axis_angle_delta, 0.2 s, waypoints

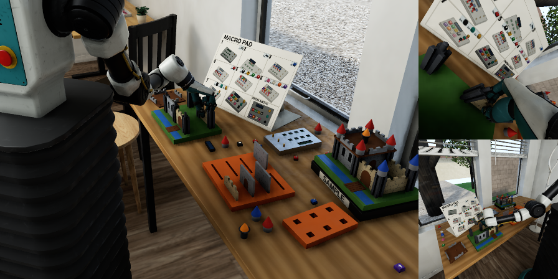R 578 -284 55, -16 -17 -97, 63 -77 3, 1, tips 15 39 125, 24 55 125, 6 56 125, -10 42 56, -22 42 51. Base. Camera -734 -655 728, 84 23 -50, 26 -97 0

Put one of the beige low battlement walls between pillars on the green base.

position: 0.0 0.0 0.0; rotation: 0.97 -0.24 -0.08 0.1; gripper: 0.0; thumb: 0.1 0.3 -0.1; index: 0.0 -0.3 -0.1; middle: 0.0 -0.2 0.0; ring: 0.0 -0.1 0.1; little: 0.1 0.0 0.0
base: 0.0 0.0 0.0
